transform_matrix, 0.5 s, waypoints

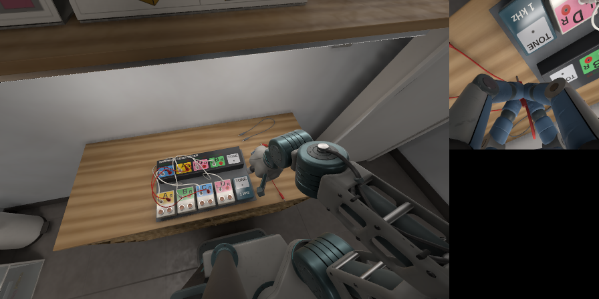R 125 425 163, -1 25 -97, -22 94 25, 3, tips 0 -10 155, 7 0 157, 0 12 158, -16 0 160. Base. Head 78 60. Camera -46 228 696, 10 49 -87, 98 -21 0
matrix: -0.975 -0.222 -0.007 0.125 -0.217 0.943 0.252 0.425 -0.050 0.247 -0.968 0.163; gripper: 0.003; thumb: 0.000 -0.010 0.155; index: 0.007 0.000 0.157; middle: 0.000 0.012 0.158; ring: -0.016 0.000 0.160
base: 0.000 0.000 0.000
head: 1.363 1.048

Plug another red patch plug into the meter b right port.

matrix: -0.950 -0.312 -0.023 0.028 -0.281 0.817 0.504 0.489 -0.139 0.485 -0.863 0.162; gripper: 0.000; thumb: 0.000 0.015 0.137; index: -0.033 0.000 0.120; middle: 0.000 -0.033 0.119; ring: 0.033 0.000 0.118
base: 0.000 0.000 0.001
